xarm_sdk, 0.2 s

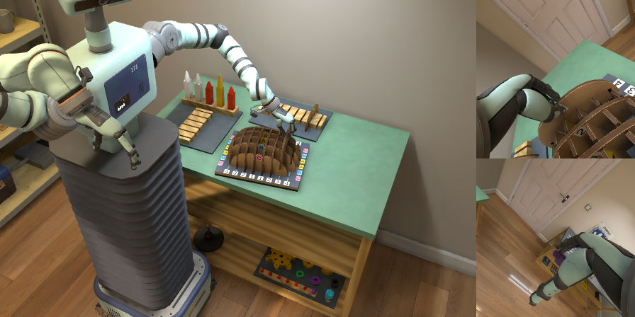R 335 -352 601, 0 0 -100, 100 0 0, 81, tips 13 -10 103, 18 89 104, 3 90 105. L 433 390 154, 10 0 -100, -98 -14 -10, 1, tips 13 -35 103, 18 -48 104, 2 -48 106. Base. Camera 858 -839 1190, -34 66 -67, 89 45 0
right.set_servo_cartesian([334.7, -352.2, 601.0, -179.9, 0.1, 90.0])
right.set_gripper_position(850)
right.move_thumb(12.6, -10.3, 103.3)
right.move_index(17.8, 89.0, 104.3)
right.move_middle(3.4, 89.6, 105.3)
left.set_servo_cartesian([432.8, 390.1, 153.5, -174.4, -0.5, -81.7])
left.set_gripper_position(6)
left.move_thumb(12.9, -34.9, 103.4)
left.move_index(17.6, -48.2, 104.3)
left.move_middle(2.0, -48.0, 106.0)
base.move(0.0, 0.0, 0.0)

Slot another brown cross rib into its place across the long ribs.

right.set_servo_cartesian([335.3, -352.5, 600.6, -179.8, 0.1, 90.0])
left.set_servo_cartesian([433.0, 389.9, 150.8, -174.4, -0.5, -81.7])
left.set_gripper_position(0)
left.move_thumb(15.0, -50.1, 97.1)
left.move_index(17.0, -38.9, 101.1)
left.move_middle(2.8, -42.2, 103.5)
base.move(-0.1, -0.1, 0.0)
